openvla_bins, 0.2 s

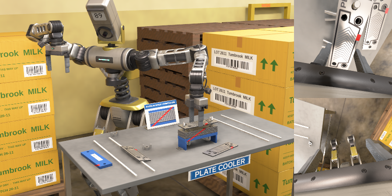R -442 -143 1903, 2 97 25, -85 -12 51, 110. L 224 110 1740, 2 97 25, 49 21 -85, 57. Base. Camera 658, -2 -97 -25

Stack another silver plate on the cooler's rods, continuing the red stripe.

128 128 128 128 128 128 255 128 137 130 128 128 128 90 128 128 128
